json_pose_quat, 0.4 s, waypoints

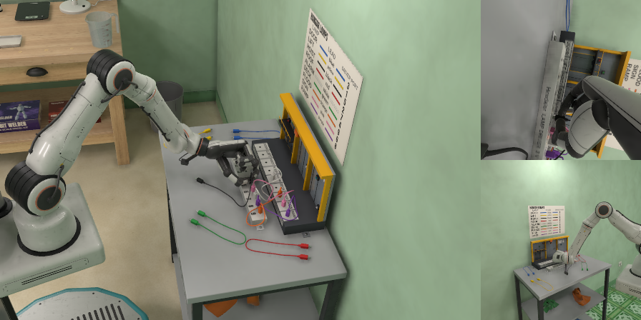R 723 18 846, 28 -84 -47, 96 27 9, 0, tips 24 52 154, 27 79 157, 9 64 89, -14 61 79, -31 60 72. Base. Camera 66 -1074 2033, 37 66 -65, 89 -45 4
{"arm": {"position": [0.723, 0.018, 0.846], "rotation": [0.431, 0.534, 0.671, -0.280], "gripper": 0.000, "thumb": [0.024, 0.052, 0.154], "index": [0.027, 0.079, 0.157], "middle": [0.009, 0.064, 0.089], "ring": [-0.014, 0.061, 0.079], "little": [-0.031, 0.060, 0.072]}, "base": [0.000, 0.000, 0.000]}

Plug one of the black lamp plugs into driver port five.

{"arm": {"position": [0.722, 0.013, 0.841], "rotation": [0.441, 0.544, 0.664, -0.263], "thumb": [0.028, 0.070, 0.145], "index": [0.030, 0.060, 0.145], "ring": [-0.015, 0.060, 0.080], "little": [-0.030, 0.059, 0.072]}}
